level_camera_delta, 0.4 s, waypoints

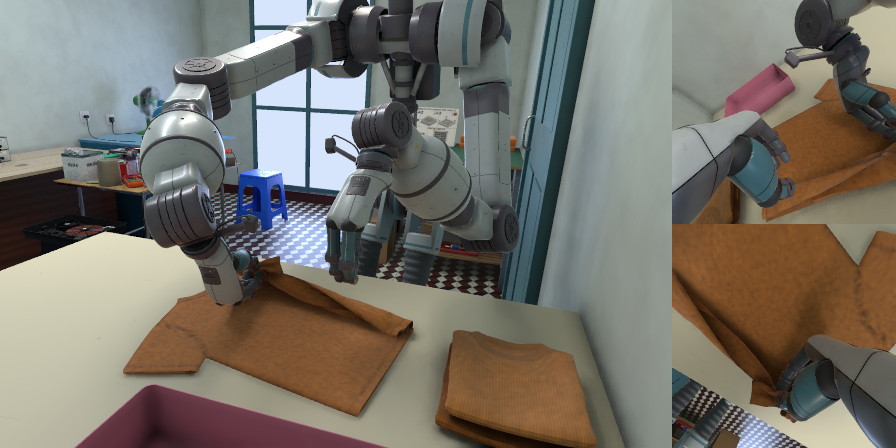R -153 368 816, 28 24 93, -8 97 -22, 0, tips 22 51 152, 30 70 154, 6 69 153. L 32 310 718, 4 100 8, 35 -9 93, 26, tips 21 -35 153, 30 -81 155, 6 -81 154. Base. Camera 1245, 1 31 95, 100 -3 0

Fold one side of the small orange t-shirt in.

R500501500t501511496i499491497m500498499 L444491551481496507499t500500500i500501499m500500500 B500500500
